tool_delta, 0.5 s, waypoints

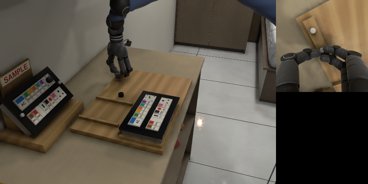R -96 655 1175, 2 100 -1, 68 -2 -74, 1, tips 0 -15 158, 15 12 160, -15 5 158. Base. Camera 697, -1 54 84, 100 1 0

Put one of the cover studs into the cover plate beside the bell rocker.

R486527443500500500499t500506497i500492497m500498500 B500500500
